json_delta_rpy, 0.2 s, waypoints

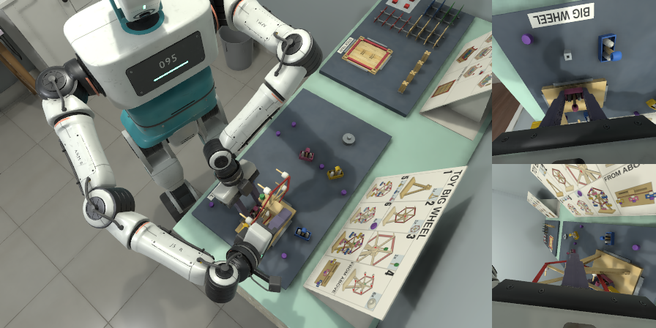R 570 28 186, -22 84 -50, 12 -48 -87, 0. L 478 0 49, 41 11 -91, -25 97 0, 43. Base. Camera 744 -178 972, -39 24 -89, 60 80 -5

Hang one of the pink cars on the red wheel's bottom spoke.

{"left": {"position": {"x": -0.7, "y": -0.1, "z": 1.4}, "grip": 0.26}, "base": {"forward": -0.1, "left": 0.0, "turn_left": 0.0}}
